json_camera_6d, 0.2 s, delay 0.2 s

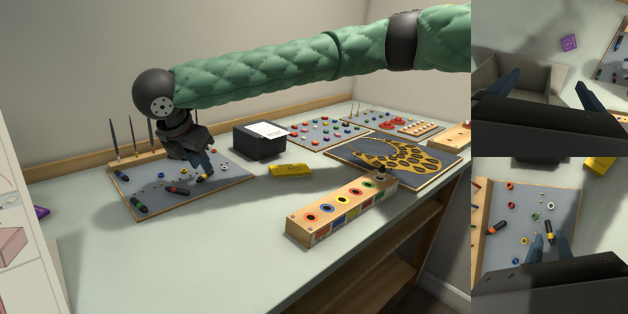R -80 18 631, 27 61 74, 84 24 -49, 26. L -427 -47 351, 1 90 44, 81 -26 52, 110. Base. Camera 349, -1 -90 -45
{"right": {"position": [-0.080, 0.018, 0.631], "rotation": [0.480, -0.754, 0.449, 0.836, 0.238, -0.494], "gripper": 0.026}, "left": {"position": [-0.427, -0.047, 0.351], "rotation": [-0.584, -0.357, 0.729, 0.812, -0.264, 0.521], "gripper": 0.110}, "base": [0.000, 0.000, 0.000]}

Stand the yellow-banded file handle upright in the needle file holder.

{"right": {"position": [-0.081, 0.037, 0.640], "rotation": [0.473, -0.756, 0.453, 0.841, 0.234, -0.488], "gripper": 0.026}, "left": {"position": [-0.427, -0.047, 0.351], "rotation": [-0.584, -0.358, 0.729, 0.812, -0.263, 0.521], "gripper": 0.110}, "base": [0.000, 0.000, 0.000]}
